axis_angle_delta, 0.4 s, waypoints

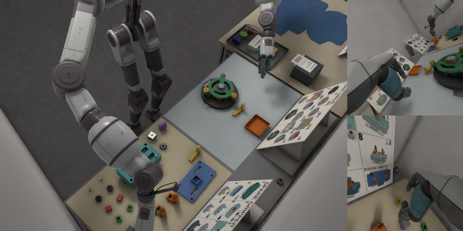R 837 -630 918, 1 0 -100, 59 -81 1, 20, tips 24 30 134, 26 87 135, 8 54 93. L 618 261 967, 34 -32 -88, -65 59 -47, 18, tips 22 -31 153, 23 -85 155, 9 -54 92. Base. Camera 1150 -829 2249, -40 38 -83, 66 75 3

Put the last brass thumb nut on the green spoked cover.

right position: 0.2 -0.1 -4.2; rotation: -0.16 0.02 -0.99 3.9; gripper: 2.1; thumb: 0.0 0.0 0.0; middle: 0.0 0.0 0.0
left position: -0.1 0.1 0.1; rotation: -0.89 -0.26 -0.38 0.1; gripper: 1.8; thumb: 0.0 0.0 0.0; index: -0.1 -0.1 0.0; middle: 0.0 0.0 0.0
base: 0.0 0.0 0.0
